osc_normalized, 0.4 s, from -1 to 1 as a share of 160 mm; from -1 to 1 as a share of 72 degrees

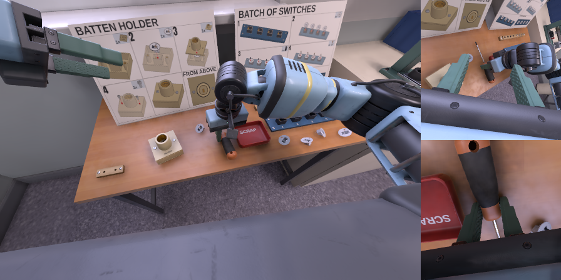R 494 -89 16, -1 0 -100, -16 99 0, 26. L 494 142 282, 45 -70 -55, -42 -71 56, 61. Camera 225 -9 423, 54 -7 -84, -13 -99 0

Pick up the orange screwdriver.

[0.027, 0.037, 0.340, 0.047, -0.022, -0.080, 1.00, 0.011, -0.076, -0.034, 0.000, 0.000, 0.000, -0.11]
